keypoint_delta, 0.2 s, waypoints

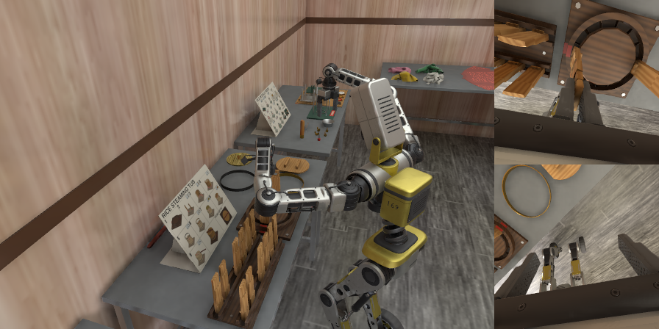R 381 715 1773, 0 100 0, 77 0 64, 110. L 40 888 1347, 0 100 0, 33 0 94, 8. Base. Camera 1117, -2 50 87, 100 4 0

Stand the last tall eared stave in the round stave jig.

R500500500 L499503500497500493503500508
